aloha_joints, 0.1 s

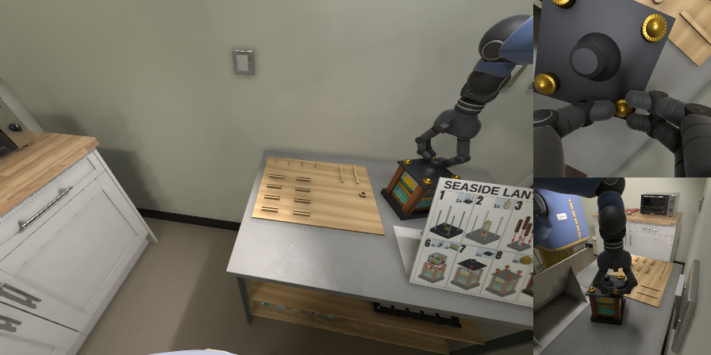R joints 120 38 -125 89 -75 23 94, 851 -339 171, 0 0 -100, 74 67 0, 12, tips 0 -20 158, 15 13 161, -15 16 161. Torso joints 588. Base. Camera 135 20 610, 70 24 -68, 32 -95 -1
[2.101, 0.663, -2.179, 1.554, -1.313, 0.405, 1.649, 0.08, 0.000, -0.020, 0.158, 0.015, 0.013, 0.161, -0.015, 0.016, 0.161, 0.588, 0.000, 0.000, 0.000]

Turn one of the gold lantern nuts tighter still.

[2.083, 0.666, -2.156, 1.547, -1.329, 0.392, 1.999, 0.00, 0.000, -0.008, 0.153, 0.015, 0.003, 0.154, -0.015, 0.003, 0.154, 0.590, 0.000, 0.000, 0.000]
